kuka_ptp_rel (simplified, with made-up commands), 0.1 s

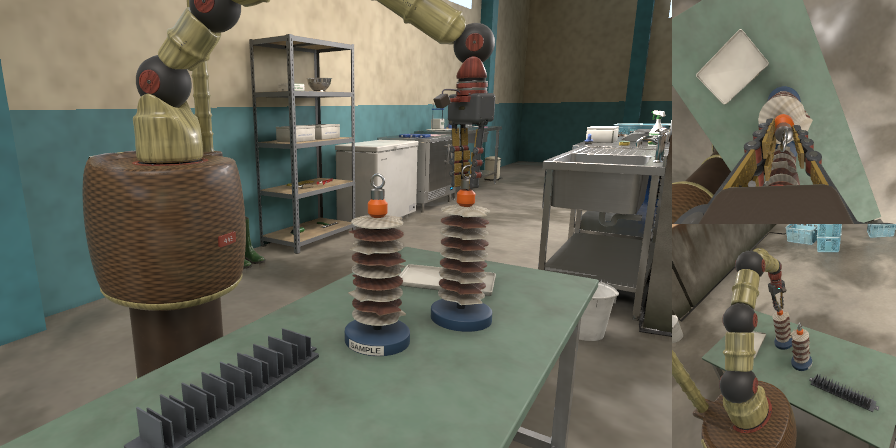R joints -15 42 14 68 0 56 -44, 738 188 333, 0 0 -100, 86 -51 0, 27. Torso joints 373. Base. Camera 986 -879 490, -46 85 -24, 88 47 -2

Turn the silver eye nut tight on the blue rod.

GRIP(14.5)
